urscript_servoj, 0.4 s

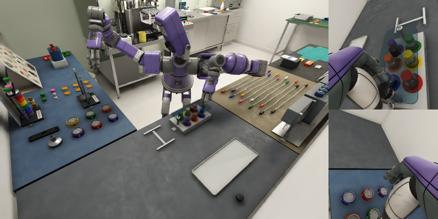R joints 54 118 23 90 -64 90 -169, 402 -418 307, 0 0 -100, 100 0 0, 96, tips 15 -12 123, 21 106 124, 4 106 125, -13 107 122. L joints 151 64 -82 139 88 -83 61, 418 145 102, -1 0 -100, -96 29 1, 33, tips 15 -23 124, 24 -71 125, 6 -71 125, -10 -40 66. Torso joints 250. Base. Camera 1198 -40 672, -77 -4 -64, -7 100 1
servoj([0.9398, 2.0648, 0.4038, 1.5753, -1.1099, 1.5772, -2.9502]) # right
rq_move(0) # right
set_thumb([0.015, -0.012, 0.123]) # right
set_index([0.021, 0.106, 0.124]) # right
set_middle([0.004, 0.106, 0.125]) # right
set_ring([-0.013, 0.107, 0.122]) # right
servoj([2.6428, 1.1134, -1.4341, 2.4219, 1.5385, -1.4413, 1.0595]) # left
rq_move(168) # left
set_thumb([0.015, -0.023, 0.124]) # left
set_index([0.024, -0.071, 0.125]) # left
set_middle([0.006, -0.071, 0.125]) # left
set_ring([-0.010, -0.040, 0.066]) # left
set_torso([0.250])
set_base([0.000, 0.000, 0.0000])

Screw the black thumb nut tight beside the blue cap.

servoj([0.9416, 2.0619, 0.4020, 1.5784, -1.1116, 1.5765, -2.9490]) # right
servoj([2.7563, 0.7543, -1.5646, 2.3546, 1.5842, -1.9323, 2.1261]) # left
rq_move(169) # left
set_thumb([0.016, -0.023, 0.124]) # left
set_ring([-0.010, -0.041, 0.065]) # left
